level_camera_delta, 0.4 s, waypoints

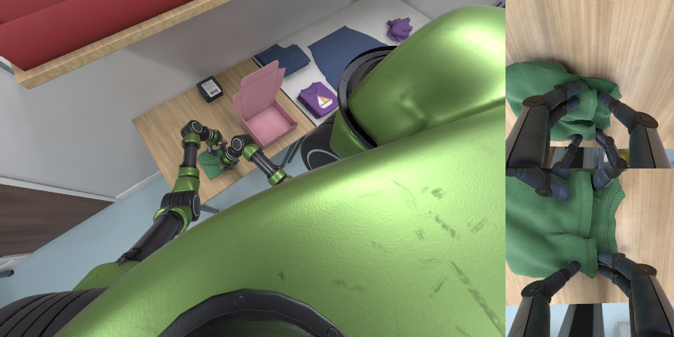R -129 871 307, -12 99 8, 82 5 57, 26, tips 0 -22 146, 12 20 146, -12 21 146. L -190 870 394, 5 99 -11, 87 1 50, 26, tips 0 22 146, 12 -20 146, -12 -21 147. Base. Camera 1700, 0 95 31, 100 0 0

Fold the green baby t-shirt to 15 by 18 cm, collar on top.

R499501499500500500488t500507500i500495500m500495500 L499501499500500500488t500494500i500506500m500507500 B500500500
